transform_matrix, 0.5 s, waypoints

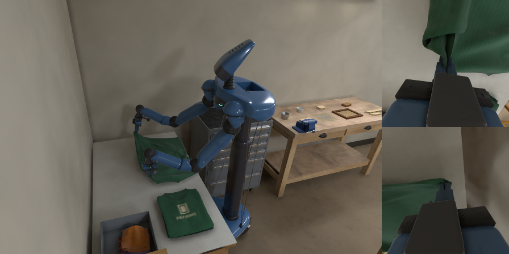R 642 -529 116, 20 -9 -98, 6 -99 11, 2. L 590 70 86, 0 -26 -97, -100 -7 1, 7. Base. Camera 685 1443 1206, -24 -85 -48, -97 25 3
right matrix: 0.979 0.059 0.195 0.642 0.078 -0.992 -0.095 -0.529 0.188 0.108 -0.976 0.116; gripper: 0.002
left matrix: 0.068 -0.998 0.003 0.590 -0.964 -0.067 -0.258 0.070 0.258 0.015 -0.966 0.086; gripper: 0.007
base: 0.000 0.000 0.000

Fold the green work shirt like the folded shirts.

right matrix: 0.979 0.056 0.198 0.642 0.077 -0.992 -0.098 -0.529 0.191 0.111 -0.975 0.116; gripper: 0.003
left matrix: 0.067 -0.998 0.006 0.590 -0.965 -0.067 -0.255 0.071 0.255 0.011 -0.967 0.086; gripper: 0.004
